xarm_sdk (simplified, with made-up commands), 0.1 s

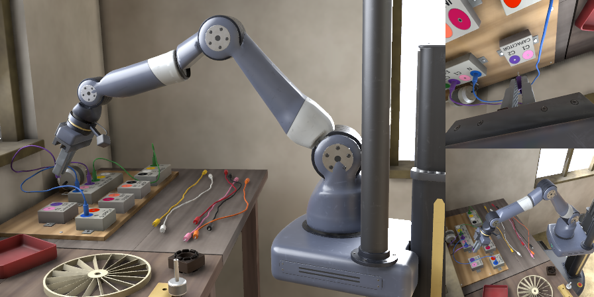R 717 196 137, 48 15 -86, -25 97 3, 10. Base. Camera -314 1203 458, 48 -86 -20, -88 -48 -4
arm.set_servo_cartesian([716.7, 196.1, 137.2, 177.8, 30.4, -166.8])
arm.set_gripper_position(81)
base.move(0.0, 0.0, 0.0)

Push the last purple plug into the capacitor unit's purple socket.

arm.set_servo_cartesian([726.7, 197.6, 105.3, 179.8, 36.6, -163.7])
arm.set_gripper_position(3)
base.move(-0.1, 0.0, 0.0)
